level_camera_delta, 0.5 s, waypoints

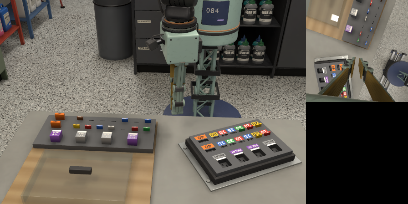R 68 551 827, 1 100 0, -13 0 99, 16. Base. Camera 659, 0 55 84, 100 0 0

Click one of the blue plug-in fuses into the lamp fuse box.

R356523526500522501500 B500500500
